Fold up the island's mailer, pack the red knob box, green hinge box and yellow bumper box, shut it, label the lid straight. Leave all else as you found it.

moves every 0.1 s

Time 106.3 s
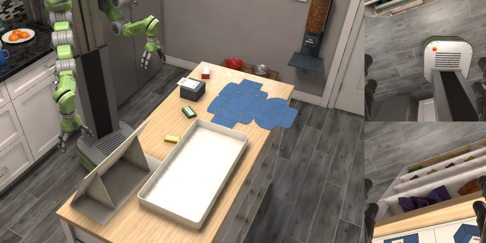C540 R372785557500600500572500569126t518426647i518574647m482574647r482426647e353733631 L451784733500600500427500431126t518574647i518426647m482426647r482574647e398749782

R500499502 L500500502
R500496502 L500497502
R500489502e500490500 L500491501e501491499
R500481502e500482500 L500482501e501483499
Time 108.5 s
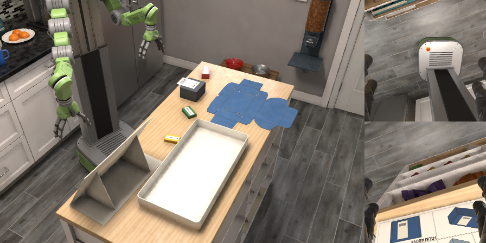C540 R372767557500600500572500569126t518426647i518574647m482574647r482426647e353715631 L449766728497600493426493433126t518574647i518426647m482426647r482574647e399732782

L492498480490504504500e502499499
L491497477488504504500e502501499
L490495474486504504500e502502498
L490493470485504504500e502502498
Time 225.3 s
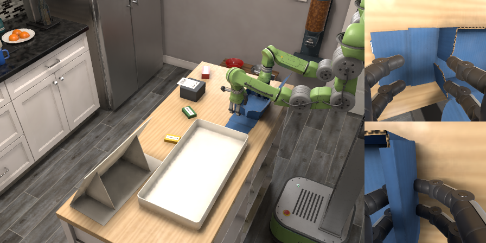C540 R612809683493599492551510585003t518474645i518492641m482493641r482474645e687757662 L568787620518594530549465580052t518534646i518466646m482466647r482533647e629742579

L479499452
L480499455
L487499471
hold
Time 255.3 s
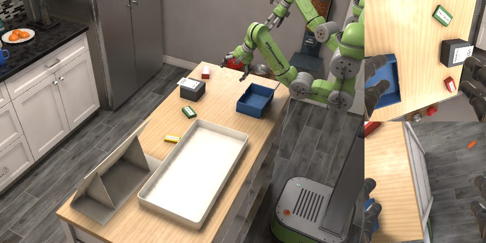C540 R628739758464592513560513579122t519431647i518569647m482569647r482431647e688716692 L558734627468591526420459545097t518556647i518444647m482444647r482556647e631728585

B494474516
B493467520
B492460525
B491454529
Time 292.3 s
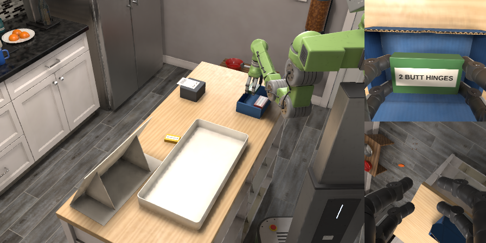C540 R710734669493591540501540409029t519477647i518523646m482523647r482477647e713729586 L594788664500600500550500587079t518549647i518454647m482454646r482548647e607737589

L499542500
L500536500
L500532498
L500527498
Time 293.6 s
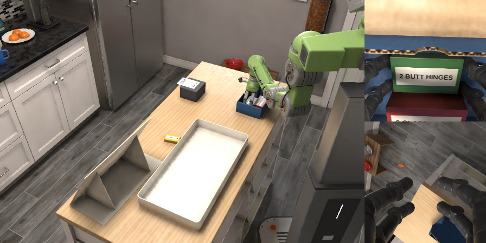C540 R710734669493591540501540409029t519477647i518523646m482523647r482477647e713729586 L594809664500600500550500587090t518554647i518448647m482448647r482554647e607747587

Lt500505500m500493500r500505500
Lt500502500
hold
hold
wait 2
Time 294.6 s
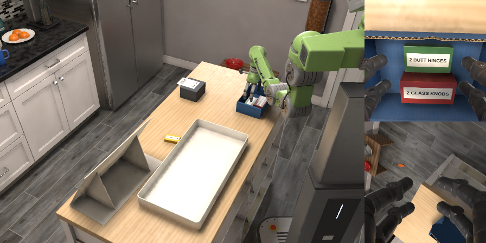C540 R710734669493591540501540409029t519477647i518523646m482523647r482477647e713729586 L592791663500600501550499587087t518550647i518447647m482448647r482553647e606742587

L482451487i500512500m500512500r500488500
L476460482i500505500m500505500r500495500
L468473477499498500500t500498500i500505500m500505500r500495500
L461484472499496500500t500508500i500502500m500502500r500498500
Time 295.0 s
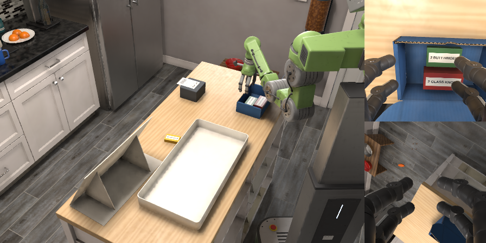C540 R710734669493591540501540409029t519477647i518523646m482523647r482477647e713729586 L581777655500600501548499588072t518544647i518456647m482456647r482544647e603734584

L456493469499496500500t500501500i500512499m500512499r500488499
L454497467499496500500i500502500m500502500r500498500
L453499466499496500500t500495500
L454499467499496501500t500495499
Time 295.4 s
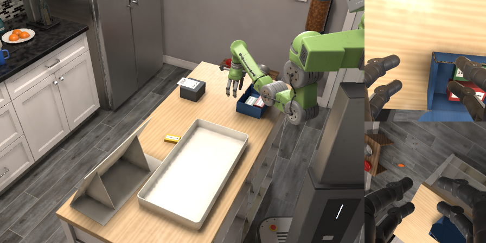C540 R710734669493591540501540409029t519477647i518523646m482523647r482477647e713729586 L562776642501600501543499590069t518544647i518460647m482460647r482540647e598733577

L454500467499496501500t500497500
L454499467500496501500t500498500m500499500
L454499466500496500500
L454499466499496500500
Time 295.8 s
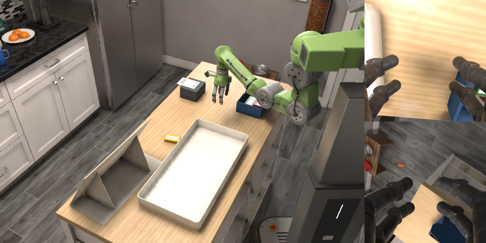C540 R710734669493591540501540409029t519477647i518523646m482523647r482477647e713729586 L543776628501600501538499593067t518542647i518459647m482459647r482541647e593732572

L454499467499496501500
L454499467499496501500
L454499467500496501500
L454499467500496501500
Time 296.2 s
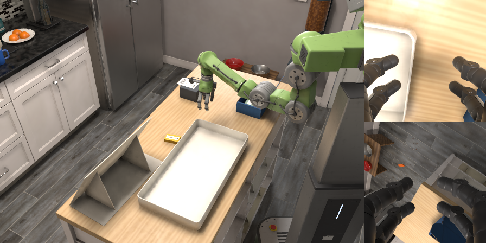C540 R710734669493591540501540409029t519477647i518523646m482523647r482477647e713729586 L523776615501600500532499595067t518541647i518459647m482459647r482541647e584731570

L454499467500496501500
L455500467500496501500
L456503468500497501500
L456508468500498501500
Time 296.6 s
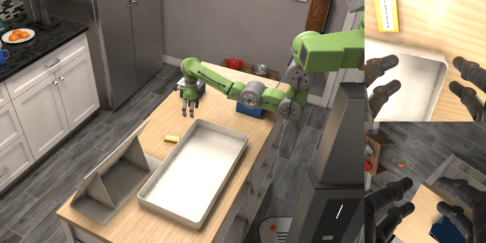C540 R710734669493591540501541409029t519477647i518523646m482523647r482477647e713729586 L504777602501600500528499596067t518541647i518459647m482459647r482541647e573728568

L458514469
L459519470500499501500
L460522470
L463522472
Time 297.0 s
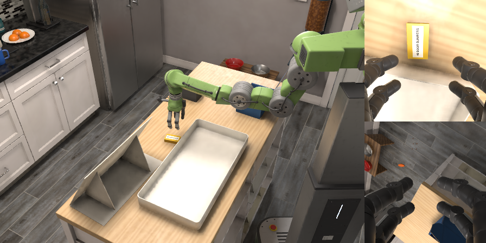C540 R710734669493591540501540409029t519477647i518523646m482523647r482477647e713729586 L486786589502600500527500596067t518541647i518459647m482459647r482541647e560728566

L477514482
L492505493
hold
hold
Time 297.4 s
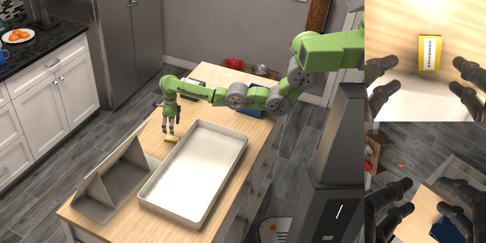C540 R710734669493591540501540409029t519477647i518523646m482523647r482477647e713729587 L482789586501600500527500596067t518541647i518459647m482459647r482541647e556727564

hold
hold
L500500500
L501500500
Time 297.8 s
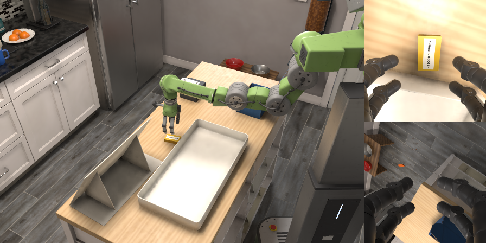C540 R710734669493591540501540409029t519477647i518523646m482523647r482477647e713729586 L482789587500600500527500596067t518541647i518459647m482459647r482541647e556728564

hold
hold
hold
L502518501
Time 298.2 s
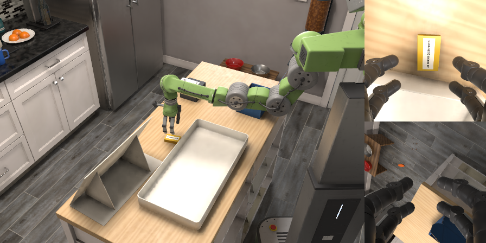C540 R710734669493591540501540409029t519477647i518523646m482523647r482477647e713729586 L482789587500600500527500596067t518541647i518459647m482459647r482541647e556728564

L502536503500501500500
L503540503
L501531502t500497500i500503500m500503500r500497500
L501527500t500495500i500505500m500505500r500495500
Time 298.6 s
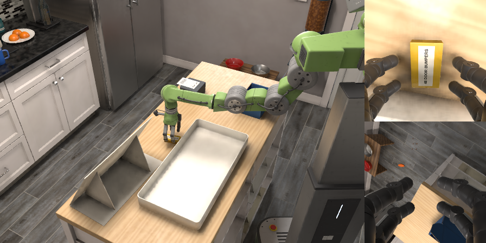C540 R709734669493591540501540409029t519477647i518523646m482523647r482477647e713729586 L483805588501600500527500596065t518540647i518460647m482460647r482540647e556733565

L501523499t500495500
L502513499t500495500i500505500m500505500r500495500
L502504499t500495500i500505500m500505500r500495500
Lt500495500i500505500m500505500r500495500
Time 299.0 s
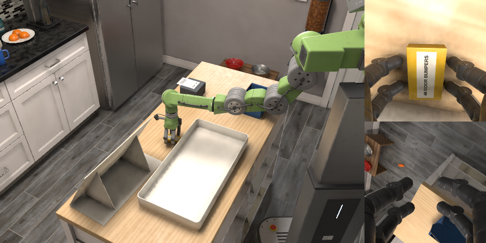C540 R710734669493591540501540409029t519477647i518523646m482523647r482477647e713729586 L483810588501600500527500596052t518534647i518466647m482466647r482534647e555735565

Lt500495500i500505500m500505500r500495500
Lt500495500i500505500m500505500r500495500
Lt500495500i500505500m500505500r500495500
Lt500495500i500505500m500505500r500495500
Lt500499500i500502500m500501500r500499500
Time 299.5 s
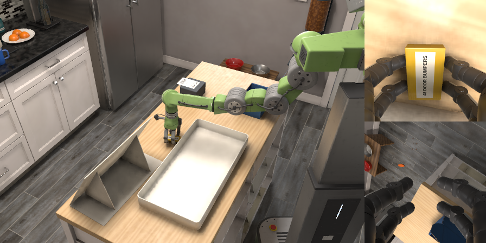C540 R710734669493591540501540409029t519477647i518523646m482523647r482477647e713729586 L483810588500600500527500596042t518528647i518470647m482471647r482529647e556735565

Lt500493498i500510497m500510497r500490497
Lt500487496i500519494m500519494r500481494
Lt500483494i500525492m500525492r500476492
Lm500523493
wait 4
L501498498
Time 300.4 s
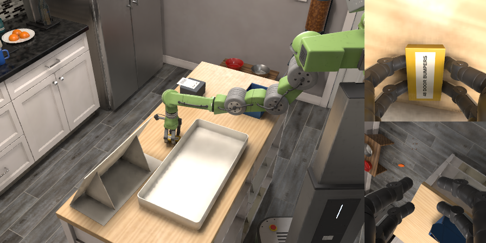C540 R710734669493591540501540409029t519477647i518523646m482523647r482477647e713729586 L483810588500600500527500596039t518527646i518472646m482473646r482527646e556735565

hold
hold
hold
L503476500
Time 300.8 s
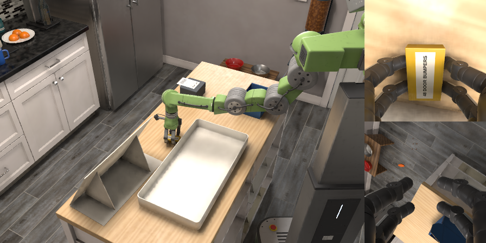C540 R710734669493591540501540409029t519477647i518523646m482523647r482477647e713729586 L483809588501600500527500596039t518527646i518472646m482473646r482527646e556735565

L505452502
L505440503
L509444503
L515452507500501500500
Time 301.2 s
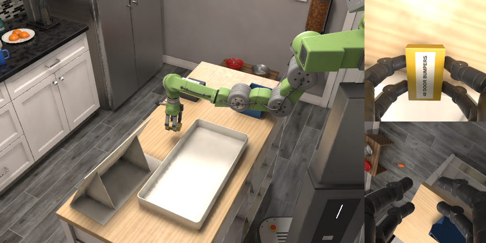C540 R710734669493591540501540409029t519477647i518523646m482523647r482477647e713729586 L485786589499600501528500596039t518527646i518472646m482473646r482527646e559730565

L523463513
L534478520499502499500
L543488525499504499500
L549496528500504498500
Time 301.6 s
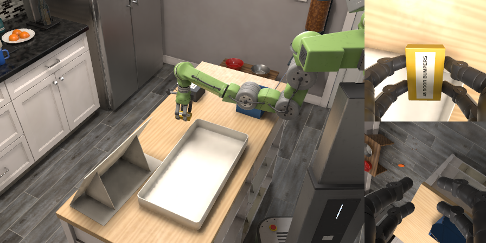C540 R710734669493591540501540409029t519477647i518523646m482523647r482477647e713729587 L500779598499600500532500595039t518527646i518472646m482473646r482527646e568729567

L551497530500504499500
L551499530500504499500
L551499530500504499500
L550499529500504499500
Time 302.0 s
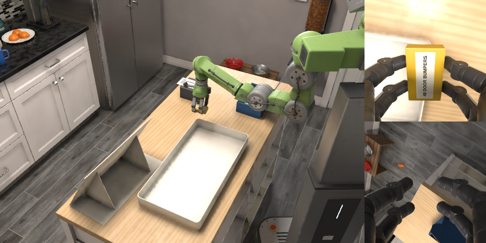C540 R710734669493591540501540409029t519477647i518523646m482523647r482477647e713729586 L520778611499600500537500593039t518527646i518472646m482473646r482527646e582732568

L550499529500504499500
L551499530500504499500
L551499530500504499500
L551499530500504499500
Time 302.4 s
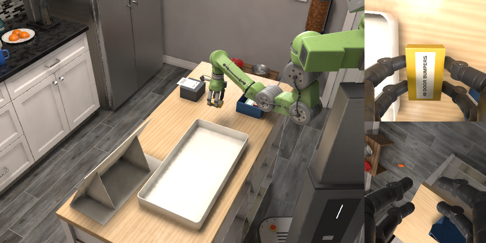C540 R710734669493591540501540409029t519477647i518523646m482523647r482477647e713729586 L541778624499600500542501591039t518527646i518472646m482473646r482527646e592734569

L551499530500504499500
L551498530501504499500
L550499529501504499500
L550499529500504499500
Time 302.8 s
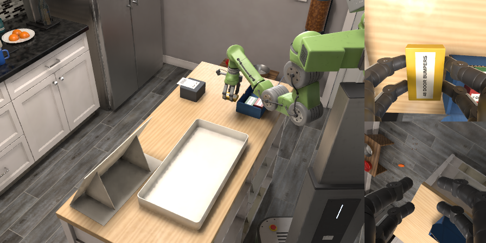C540 R710734669493591540501540409029t519477647i518523646m482523647r482477647e713729586 L562778636499600500547500588039t518527646i518472646m482473646r482527646e599735571

L550500529500503499500
L551501527501502499500
L551503525
L552505524501501500500
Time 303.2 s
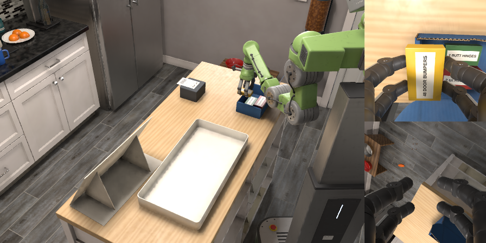C540 R710734669493591540501540409029t519477647i518523646m482523647r482477647e713729586 L583779648500600500550500587039t518527646i518472646m482473646r482527646e604736576

L552506524
L552507523
L549507521
L532504512
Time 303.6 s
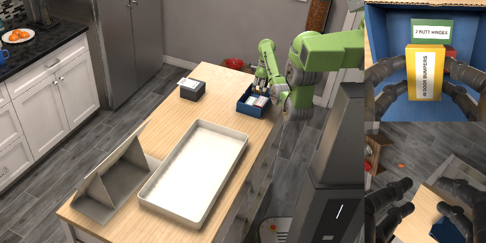C540 R710734669493591540501540409029t519477647i518523646m482523647r482477647e713729586 L604782658499600500550501587039t518527646i518472646m482473646r482527646e610739582

L512500504
hold
hold
L499500498500500499500
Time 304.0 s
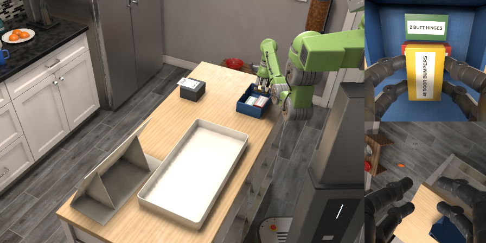C540 R710734669493591540501541409029t519477647i518523646m482523647r482477647e713729586 L605782658500600500550500587039t518527646i518472646m482473646r482527646e611739583

hold
L500506500
L500518500
L499527499
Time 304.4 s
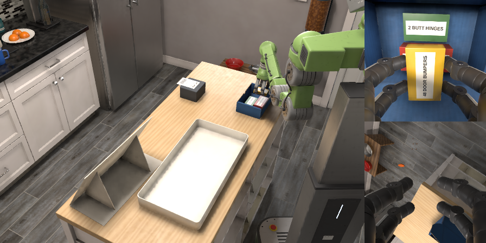C540 R710734669493591540501540409029t519477647i518523646m482523647r482477647e713729586 L605787658500600500550500587039t518527646i518472646m482473646r482527646e610741583

L499528499
L499523499
L500516499
L500512498
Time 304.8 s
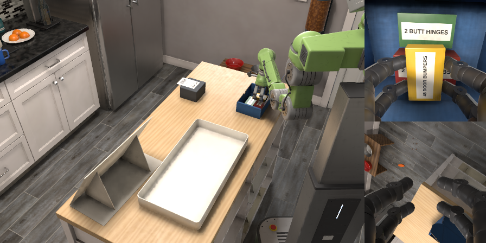C540 R710734669493591540501540409029t519477647i518523646m482523647r482477647e713729586 L604796658500600500550500587039t518527646i518472646m482473646r482527646e610746582

L500510498
L500508499t500492498i500512497m500512497r500488497
Lt500501500i500501500m500501500r500499500
L500500499i500499500m500499500r500501500
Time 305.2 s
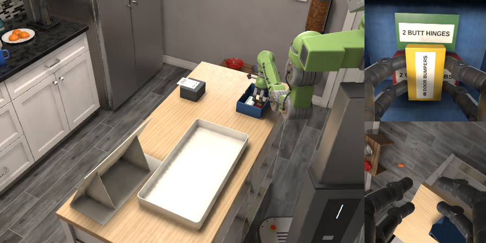C540 R710734669493591540501540409029t519477647i518523646m482523647r482477647e713729586 L604799658500600500550500587041t518528646i518471646m482471646r482529646e610747582

Lt500501500i500499500m500499500r500501500
Lt500501500i500498500m500498500r500501500
Lt500502500i500498500m500498500r500502500
Lt500509500i500491500m500491500r500509500
Li500493500m500492500r500508500
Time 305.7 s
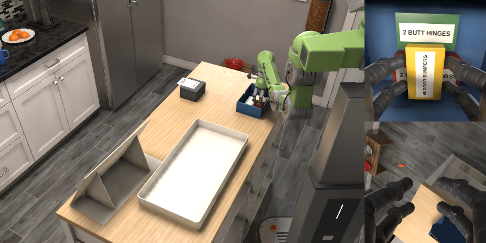C540 R710734669493591540501540409029t519477647i518523646m482523647r482477647e713729586 L604799658500600500550500587049t518532646i518467646m482468646r482532647e610747582

Lt500506500m500494500
Lm500498500
hold
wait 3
L499500499
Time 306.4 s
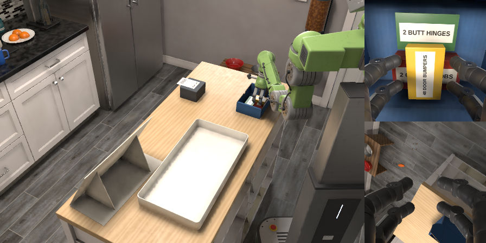C540 R710734669493591540501540409029t519477647i518523646m482523647r482477647e713729586 L604799658500600500550500587060t518538646i518462646m482462646r482538646e610747582

hold
hold
hold
L499479500
L498459501t500497500i500503500m500503500r500497500
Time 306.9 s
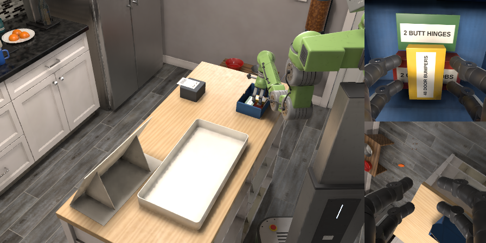C540 R710734669493591540501540409029t519477647i518523646m482523647r482477647e713729586 L604797658500600500550500587060t518538646i518462646m482462646r482538646e610746582

L498449502502498500500t500492500i500508500m500508500r500492500
L500452502503496499500t500488500i500512500m500512500r500488500
L503453504506492497500t500488500i500512500m500512500r500488500
L506455505508488496500t500497499i500505499m500505499r500495499
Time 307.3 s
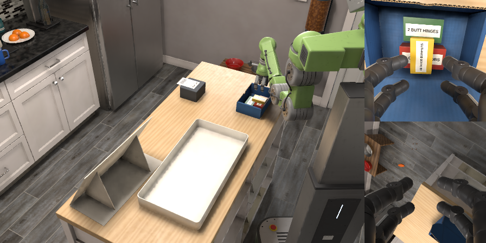C540 R710734669493591540501540409029t519477647i518523646m482523647r482477647e713729586 L604777660502600505545494589038t518526647i518472647m482472647r482528647e610738583

L507457505509487495500t500492498i500512497m500512497r500488497
L508458505510487495500t500498500i500502500m500503500r500497500
L508457505510487495500t500495499i500507499m500507499r500493499
L508457505510487496500t500501502i500498502m500497502r500503502
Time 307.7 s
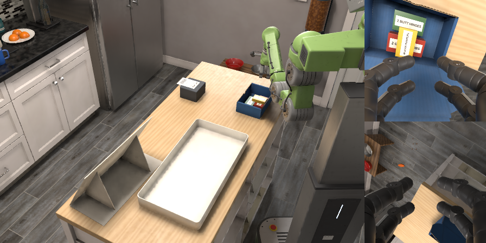C540 R710734669493591540501540409029t519477647i518523646m482523647r482477647e713729586 L607759663506598520526479594027t518522646i518479645m482479645r482521646e610735583

L508457505510487496500t500501501i500498501
L509458505510487495500t500502501m500497501r500503501
L509458505509487495500
L508460505509488496500
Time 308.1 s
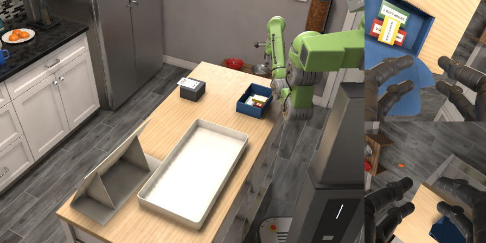C540 R710734669493591540501540409029t519477647i518523646m482523647r482477647e713729586 L611741666507593535506464593030t518523647i518477646m482477647r482523647e611732584

L505475503506492497500
hold
L500499499
hold
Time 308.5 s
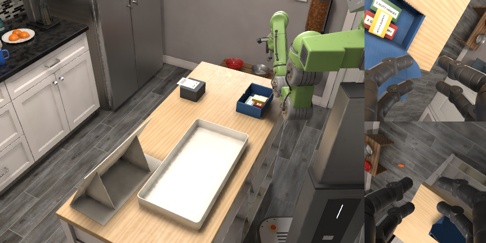C540 R710734669493591540501540409029t519477647i518523646m482523647r482477647e713729586 L612735667507591541499459591030t518523647i518477646m482477646r482523647e611731585

hold
B501497505
B502492513
B504486524
B506481533
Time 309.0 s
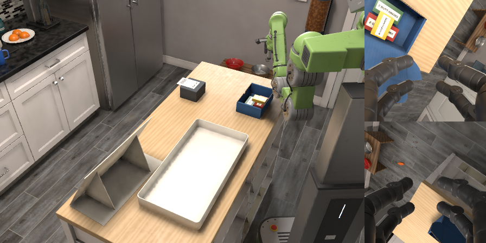C540 R707734671492591540504541409029t519477647i518523646m482523647r482477647e714729589 L609735666506591541495459591030t518523647i518477646m482477646r482523647e612730584

B509475542
B511471550
B512466559
B513462566
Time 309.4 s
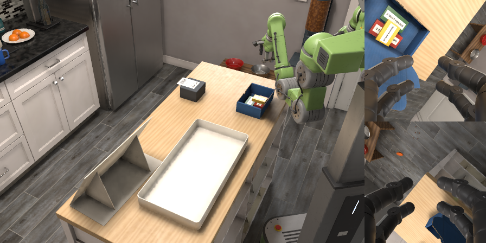C540 R699734681486591538517540410029t519477647i518523646m482523647r482477647e716729600 L603735662500591541483459590030t518523647i518477646m482477646r482523647e616730581

B515459572
B517457576
B517454580
B518452583
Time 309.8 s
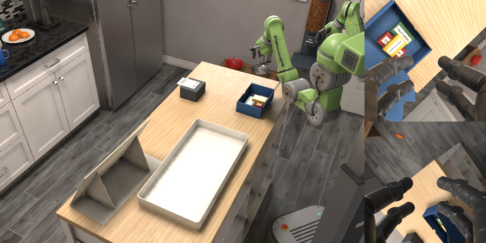C540 R682734692478591535536541416029t519477647i518523646m482523647r482477647e717729618 L593735653491591540464459584030t518523647i518477646m482477646r482523647e623731577

B518452585
B519452584
B518452584
B518453582
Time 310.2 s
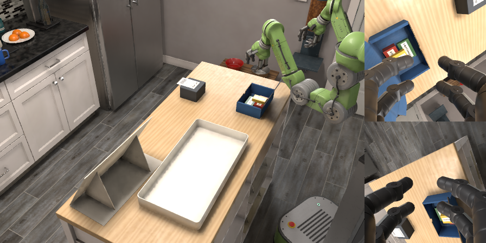C540 R662734701470591528555540427029t519477647i518523646m482523647r482477647e713729637 L584735641481591537445459573030t518523647i518477646m482477646r482523647e632731575

B517455579
B516458573
B514461569
B513464563
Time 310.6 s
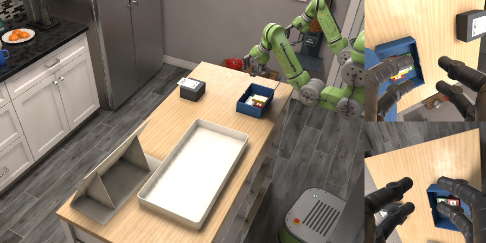C540 R642734705465591521570540441029t519477647i518523646m482523647r482477647e706729653 L579735629474591532430459559030t518523647i518477646m482477646r482523647e640731575

B511469555
B510473546
B507478538
B505483529
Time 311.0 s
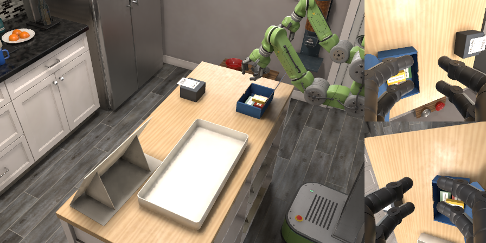C540 R628734705462591516577540451029t519477647i518523646m482523647r482477647e699729662 L577735621470591528422459548030t518523647i518477646m482477646r482523647e645731576

B503489519
B502495509
hold
hold
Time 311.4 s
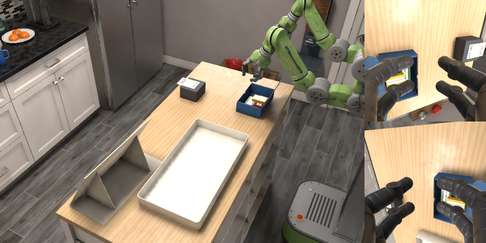C540 R625734704462591514579540454029t519477647i518523646m482523647r482477647e698729664 L577735619468591526421459546030t518523647i518477646m482477646r482523647e647731576

hold
hold
hold
R514511489 L518510496e518507493
